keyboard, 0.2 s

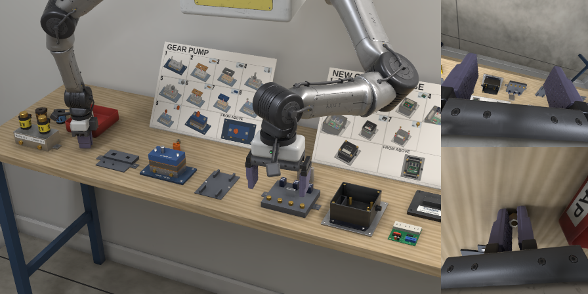R -505 1191 2081, 0 100 0, 10 0 100, 12. L 80 792 1194, 0 100 0, -94 0 34, 94. Base. Camera 1206, -2 51 86, 100 4 0

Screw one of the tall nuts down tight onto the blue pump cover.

R> d9 r19 s5 x11
